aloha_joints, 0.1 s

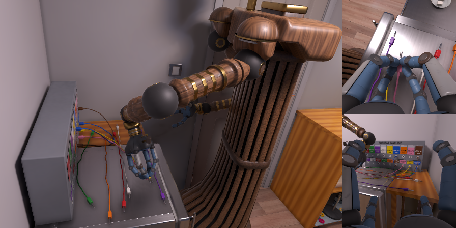R joints 5 -59 10 125 134 -52 3, 318 -180 155, 88 45 17, 44 -59 -68, 195, tips 0 -110 179, 109 0 179, 0 109 179, -109 0 179. L joints 41 85 -126 112 83 -97 -28, 455 326 71, -33 53 -78, 31 84 44, 12, tips 0 16 175, 12 1 174, 4 -16 176, -20 3 176. Torso joints 445. Base. Camera 485 1170 810, -11 -88 -45, -99 7 10
[0.718, 1.490, -2.193, 1.957, 1.441, -1.688, -0.487, 0.06, 0.000, 0.016, 0.175, 0.012, 0.001, 0.174, 0.004, -0.016, 0.176, -0.020, 0.003, 0.176, 0.084, -1.031, 0.169, 2.184, 2.344, -0.905, 0.054, 1.00, 0.000, -0.110, 0.179, 0.109, 0.000, 0.179, 0.000, 0.109, 0.179, -0.109, 0.000, 0.179, 0.445, 0.000, 0.000, 0.000]

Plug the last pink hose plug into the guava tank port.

[0.717, 1.495, -2.185, 1.959, 1.451, -1.696, -0.487, 0.00, 0.000, 0.016, 0.174, 0.011, 0.000, 0.173, 0.000, -0.011, 0.173, -0.013, 0.000, 0.173, 0.084, -1.031, 0.169, 2.184, 2.344, -0.904, 0.054, 1.00, 0.000, -0.110, 0.179, 0.109, 0.000, 0.179, 0.000, 0.109, 0.179, -0.109, 0.000, 0.179, 0.445, 0.000, 0.000, 0.000]
